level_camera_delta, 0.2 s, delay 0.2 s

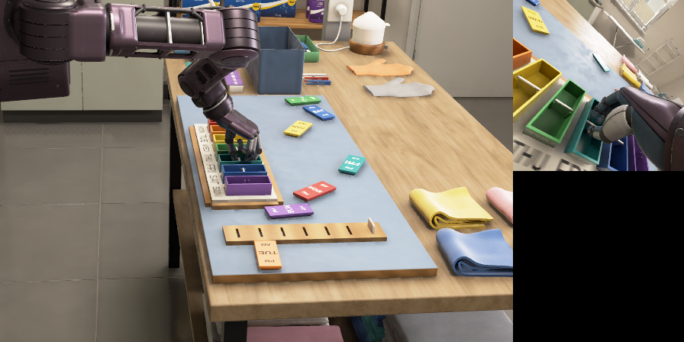R 6 714 1659, 0 100 0, 100 0 3, 12, tips 12 27 105, 20 52 106, 5 51 106, -8 34 54, -18 34 48. Base. Camera 773, 2 41 91, 100 -5 0

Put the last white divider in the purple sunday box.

R506469495500500500501t500499500i500501500m500501500r500500501l500500502 B500500500
